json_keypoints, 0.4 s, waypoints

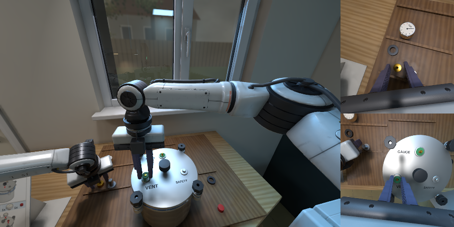R 425 52 187, 0 0 -100, -1 -100 0, 23. L 523 277 31, 35 20 -91, 50 -86 0, 43. Base. Camera 162 -7 514, 91 -7 -41, -8 -100 0
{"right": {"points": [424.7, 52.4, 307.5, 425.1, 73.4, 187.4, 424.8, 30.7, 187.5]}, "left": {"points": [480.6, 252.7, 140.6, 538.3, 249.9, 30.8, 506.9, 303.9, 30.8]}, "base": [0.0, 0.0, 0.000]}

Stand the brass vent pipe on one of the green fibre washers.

{"right": {"points": [424.5, 52.3, 307.6, 424.8, 62.0, 187.5, 424.7, 42.0, 187.6]}, "left": {"points": [480.0, 252.3, 140.6, 527.8, 266.6, 30.9, 516.5, 286.1, 30.8]}, "base": [0.0, 0.1, 0.000]}
